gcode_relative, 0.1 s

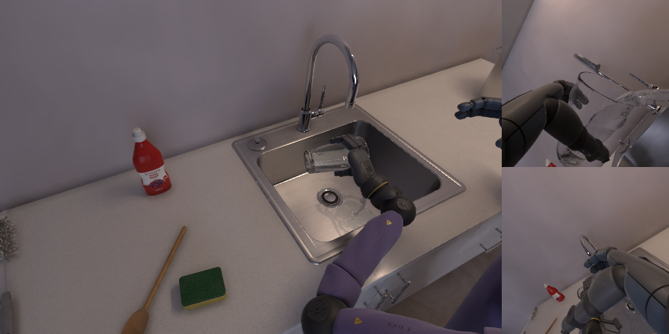R 398 35 321, 29 94 -17, 95 -30 -2, 83, tips 17 -11 104, 26 92 107, 7 92 107. L 602 167 129, 87 21 -45, -48 12 -87, 75, tips 18 7 105, 26 -83 107, 7 -83 107. Camera 183 607 667, 64 -29 -71, -43 -90 -3

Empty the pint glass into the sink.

T1 G91 G1 X0.1 Y-0.3 Z0.0
T2 G91 G1 X-0.4 Y-3.1 Z1.1 A3.9 B-1.0 C-0.1 S59.7
